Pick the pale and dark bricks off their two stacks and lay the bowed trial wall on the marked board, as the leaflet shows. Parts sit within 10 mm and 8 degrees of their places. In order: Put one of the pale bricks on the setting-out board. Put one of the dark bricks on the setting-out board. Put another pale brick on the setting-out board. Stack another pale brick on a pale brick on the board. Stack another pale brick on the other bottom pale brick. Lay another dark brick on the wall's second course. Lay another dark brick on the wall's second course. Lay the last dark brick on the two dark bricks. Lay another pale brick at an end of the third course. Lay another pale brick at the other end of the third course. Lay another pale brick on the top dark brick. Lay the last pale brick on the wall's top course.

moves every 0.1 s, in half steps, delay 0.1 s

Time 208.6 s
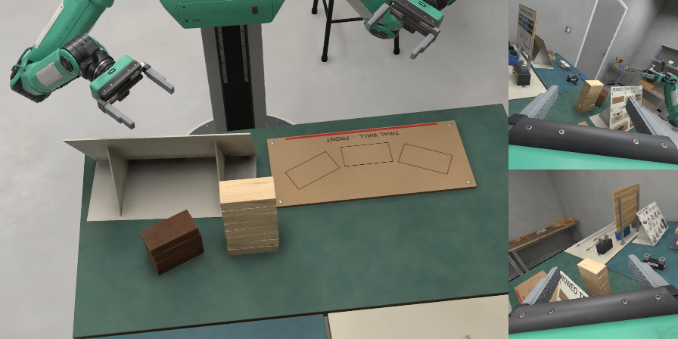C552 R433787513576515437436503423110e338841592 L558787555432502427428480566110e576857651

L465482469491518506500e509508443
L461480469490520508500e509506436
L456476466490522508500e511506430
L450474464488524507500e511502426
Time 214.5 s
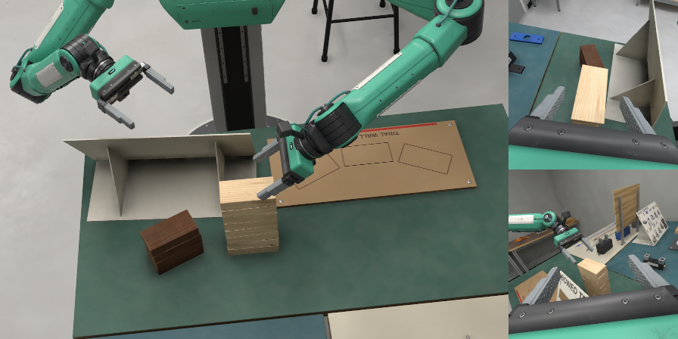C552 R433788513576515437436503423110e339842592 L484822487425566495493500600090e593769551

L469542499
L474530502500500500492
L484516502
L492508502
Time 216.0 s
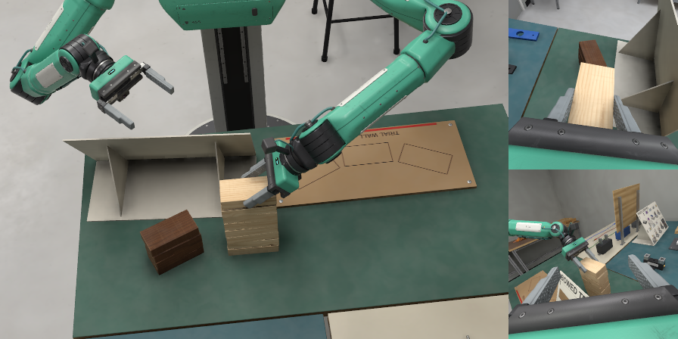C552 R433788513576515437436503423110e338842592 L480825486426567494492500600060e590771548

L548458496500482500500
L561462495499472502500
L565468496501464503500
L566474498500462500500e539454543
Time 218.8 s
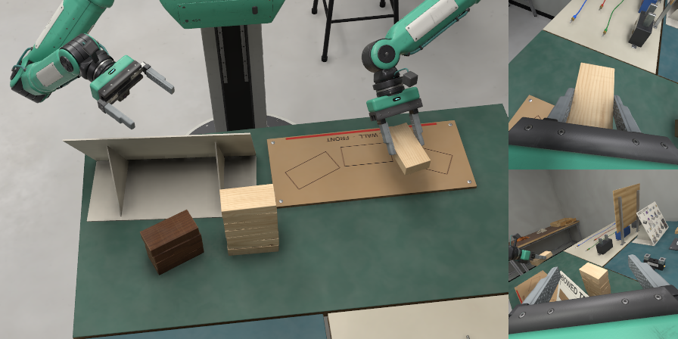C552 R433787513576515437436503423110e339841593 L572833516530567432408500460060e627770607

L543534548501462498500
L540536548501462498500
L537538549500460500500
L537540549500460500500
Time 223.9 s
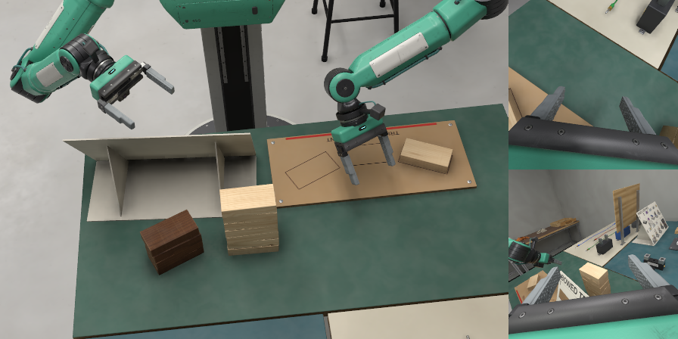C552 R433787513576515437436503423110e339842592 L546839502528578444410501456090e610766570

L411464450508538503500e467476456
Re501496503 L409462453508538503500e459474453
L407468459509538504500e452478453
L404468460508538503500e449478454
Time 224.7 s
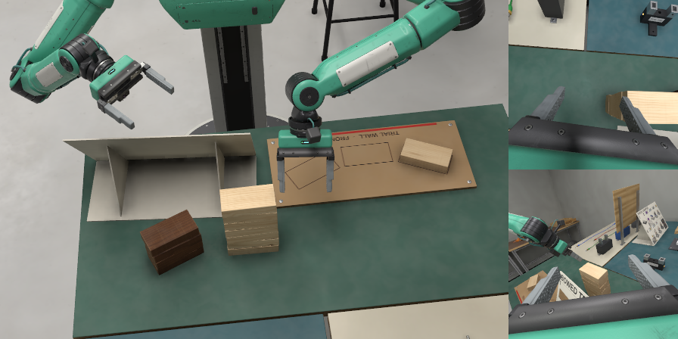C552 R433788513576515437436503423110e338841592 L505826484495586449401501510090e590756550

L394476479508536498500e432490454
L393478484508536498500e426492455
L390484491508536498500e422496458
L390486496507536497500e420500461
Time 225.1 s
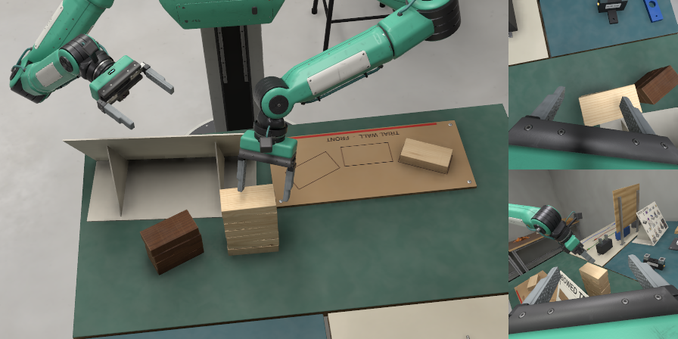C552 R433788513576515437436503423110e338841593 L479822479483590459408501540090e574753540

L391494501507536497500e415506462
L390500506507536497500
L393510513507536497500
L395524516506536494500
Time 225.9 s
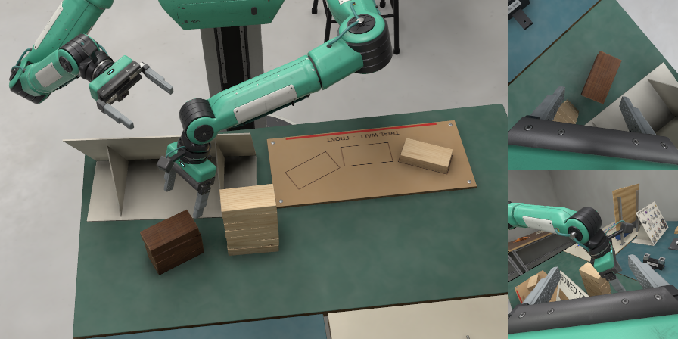C552 R433788513576515437436503423110e338841592 L441837483474595480440501580090e541764528

L486552507502524497500
L495536504501516498500
L501516503501510498500
hold
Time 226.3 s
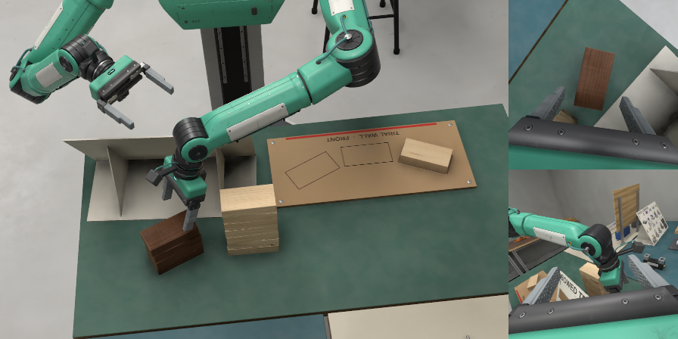C552 R433787513576515437436503423110e338841592 L439843483474595485450500586090e538771528

L502498501
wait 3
L503496502
L505496503
hold
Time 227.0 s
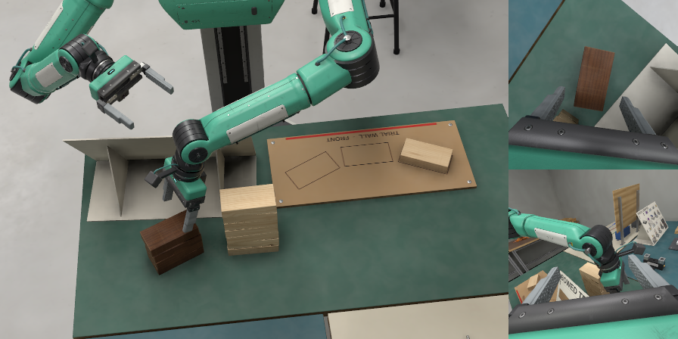C552 R433788513576515437436503423110e338841592 L439843483474595485449500586090e538771528

hold
hold
L495516497499502502500
L488532492
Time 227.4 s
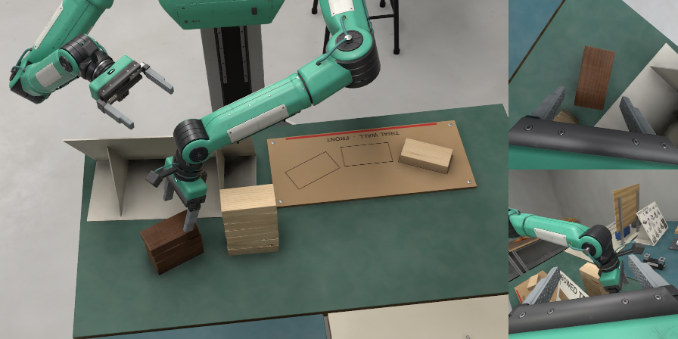C552 R433787513576515437436503423110e338841592 L439844483473595485450500587090e537772528

L486544493500502500500
L487546491500502500493
L487544494
L491536496499502502492
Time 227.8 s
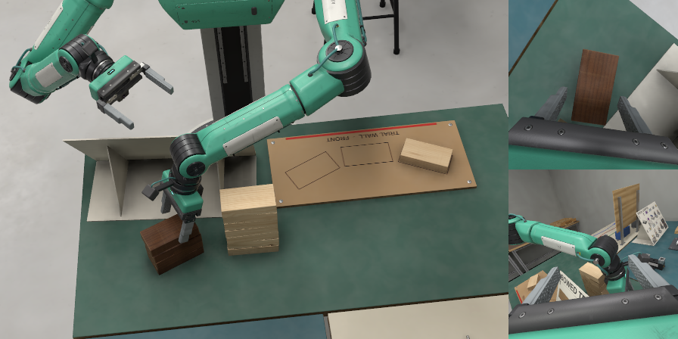C552 R433788513576515437436503423110e338841592 L435855481473595485451500587075e532778528

L496522499
L499510502
L500502500
hold
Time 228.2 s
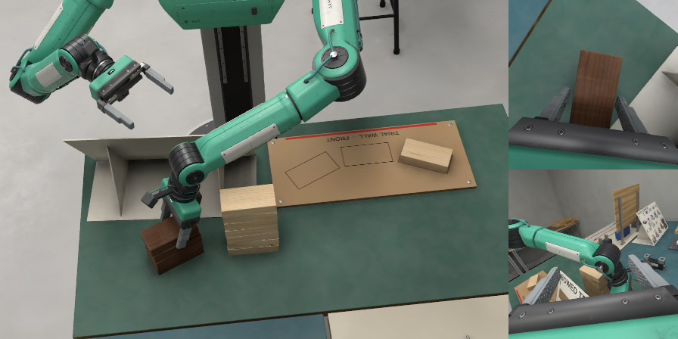C552 R433787513576515437436503423110e338841592 L435858480472595485452500588075e531781528

hold
L502496504500498500473
hold
hold
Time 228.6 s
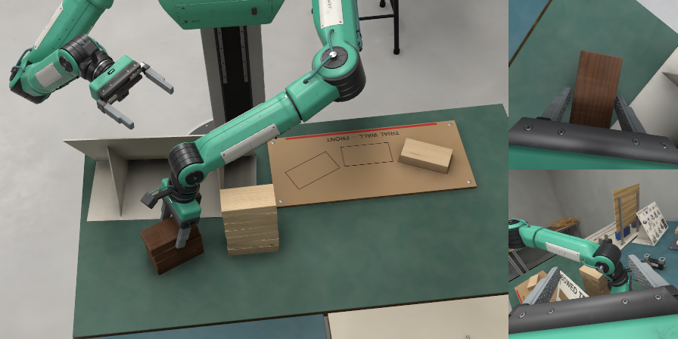C552 R433787513576515437436503423110e338841592 L435858480473595485451500587060e531780528

L502498501
hold
hold
L502482501e494486498
L503460502
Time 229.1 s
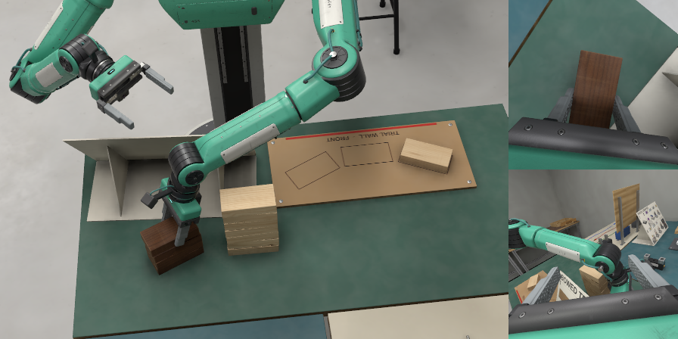C552 R433788513576515437436503423110e338841592 L435857480473595485451500587059e531779528

L505436503498504499500
L508420503500506500500
L514402500500506500500
L526394498500506500500
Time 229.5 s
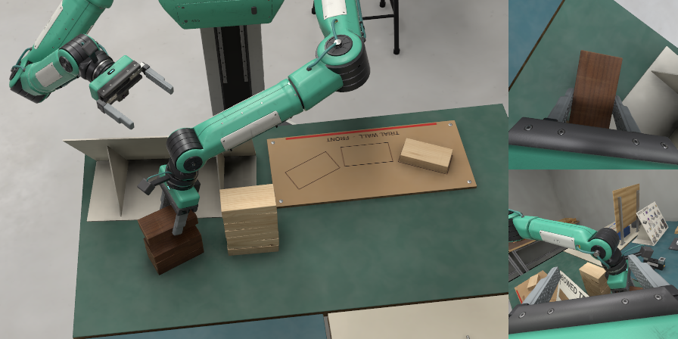C552 R433788513576515437436503423110e338841593 L436841480473595485454500589059e534770528

L543396497500506500500
L558404496502506501500
L577418496502506501500
L593438502500506500500
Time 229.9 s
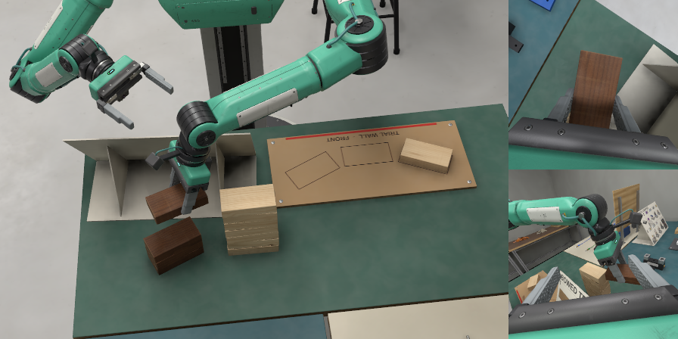C552 R433787513577515437436503423110e338841593 L448821479472595487458500591059e546761529

L604458507500506500500
L609476513500506500500
L613492518500508500500
L611504524500508500500e597506539
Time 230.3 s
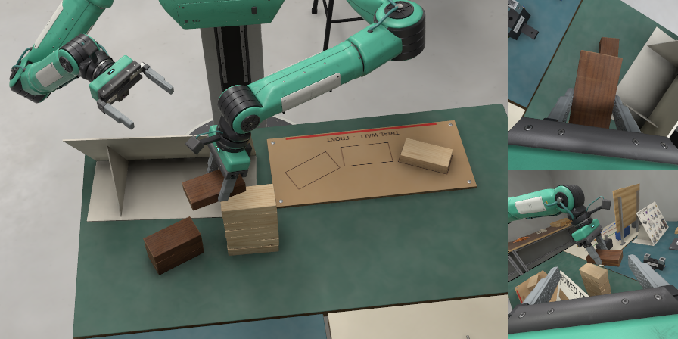C552 R433787513577515437436503423110e338841593 L473815482471595488463500593059e566759536

L610514530500506500500e594508543
L606518535500506500500e589510547
L605524541501506498500
L601528544501506498500
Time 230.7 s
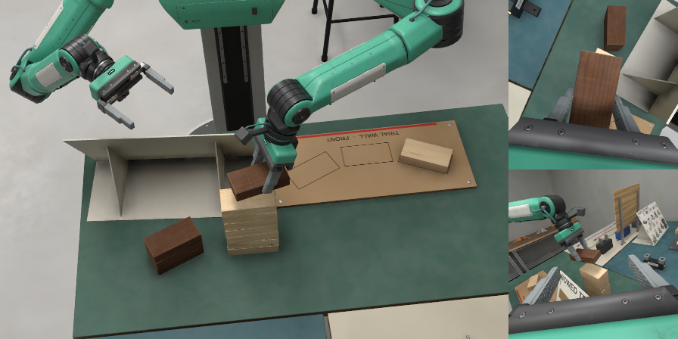C552 R433787513577515437436503423110e338842592 L495820490471595489467501594059e586761546

L598532548500506500500
L595534552502508501500
L590536556502508501500
L588540559501506498500e568516572
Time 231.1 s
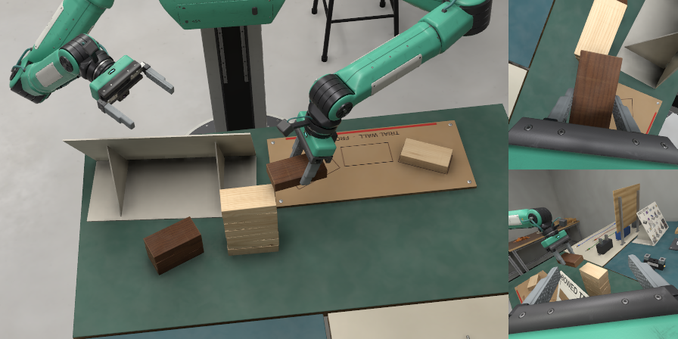C552 R433787513577515437436503423110e338841592 L515828501469595491472500596059e603766561

L586542562501506498500
L580540563500506500500
L575544567500508500500
L573546571501508498500
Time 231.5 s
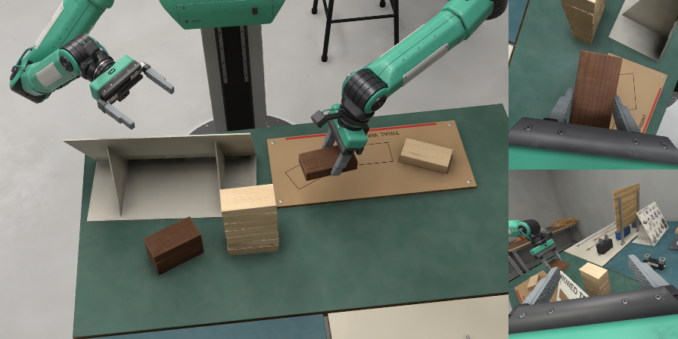C552 R433787513577515437436503423110e338841592 L530836512469595492476500597059e616770578

L568546574501506498500
L564546574500506500500
L558546575500508500500
L554550577500508500500
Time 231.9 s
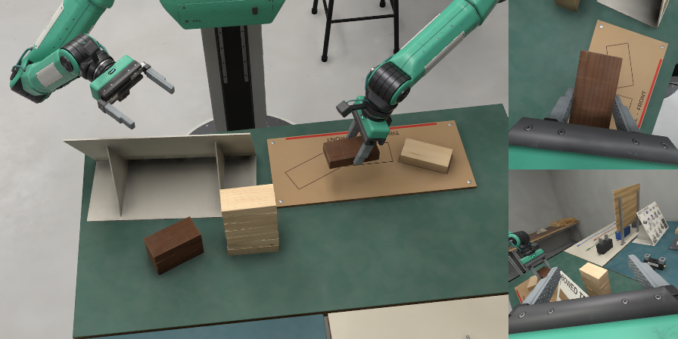C552 R433787513576515437436503423110e338841592 L543846528469595494482500598059e624774596

L549552578500506500500
L543552577501506498500
L533552570501508498500
L524550557500508500500
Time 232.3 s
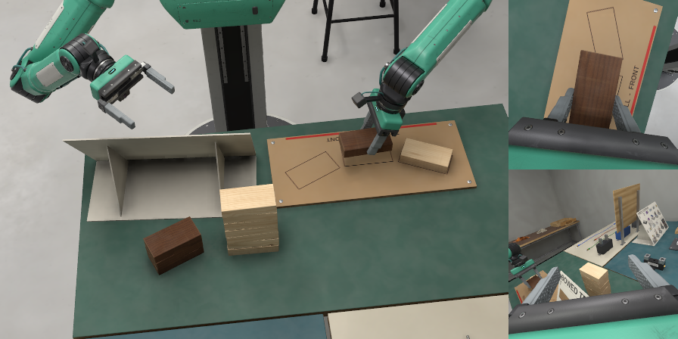C552 R433787513576515437436503423110e338841592 L552858544469595496487500599059e628776612

L514542536500508500500
L505532521500506500500
L500516507500504500500
hold
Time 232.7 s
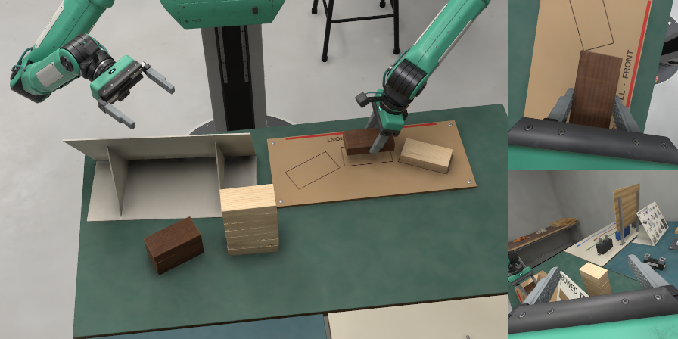C552 R433787513576515437436503423110e338841592 L554865549468595497491500600059e628777615

hold
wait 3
L496498502
hold
hold
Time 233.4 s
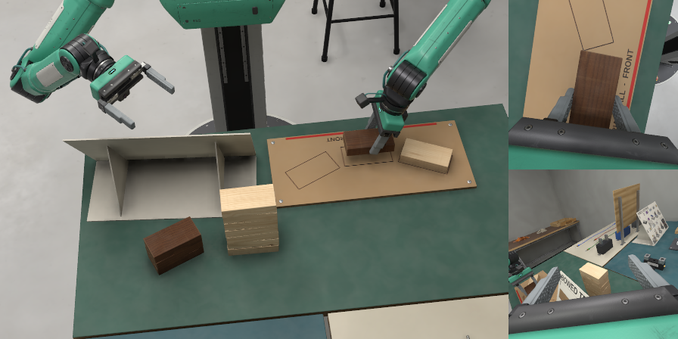C552 R433787513576515437436503423110e338841592 L554865549468595497491500600059e628777615

hold
L499512502501500498500
L499526504e496502478
L499534504
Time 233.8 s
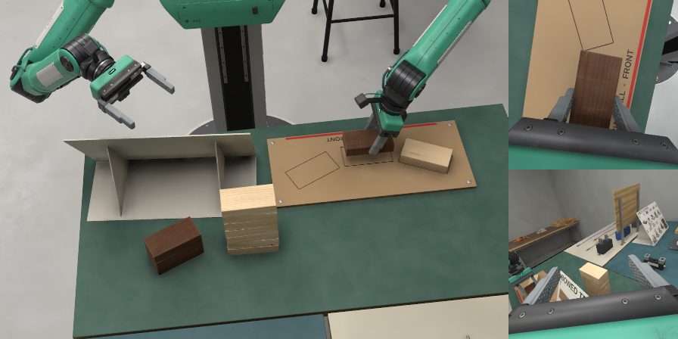C552 R433787513576515437436503423110e338842592 L554867549469595498491500600059e628777613

L498534503
L498530506
L501520503
L501510503
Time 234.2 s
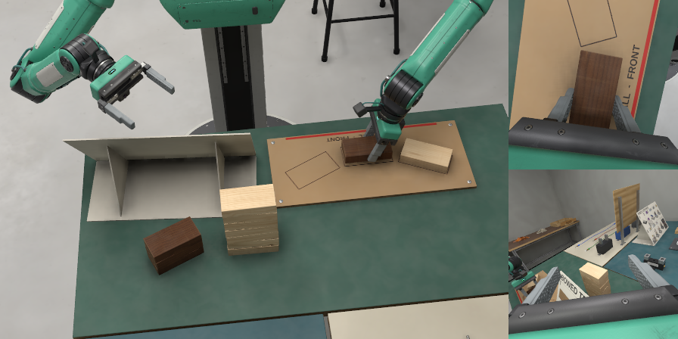C552 R433787513576515437436503423110e338841592 L554874549469595498491499600059e627778610

L499502502501500498521
hold
L497498501
hold
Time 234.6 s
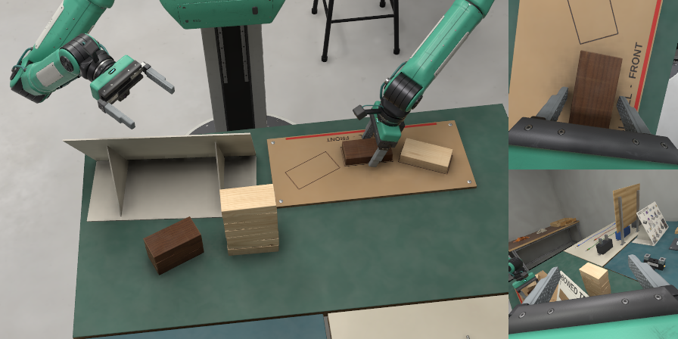C552 R433787513576515437436503423110e338841592 L554875549470595498491499600080e627778610

hold
hold
L503482502499500502510
L504462501
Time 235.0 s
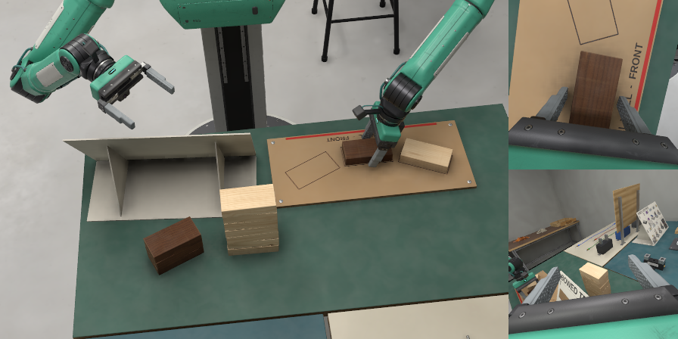C552 R433788513576515437436503423110e338842592 L554874549469595498491499600090e627778611

L489442495499500504500
L467432485499500509500
L441430473499502512500
L422430462498502513500
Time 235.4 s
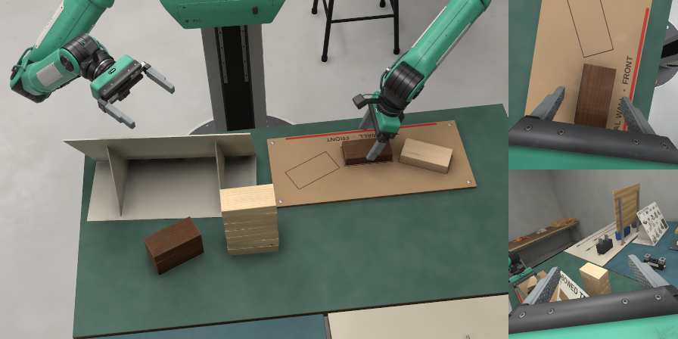C552 R433787513576515437436503423110e338842592 L546859545463593498492499600090e627776611

L413432454498500513500e485492430
L414436449499500516500
L412440444499500516500
L417444440499500516500
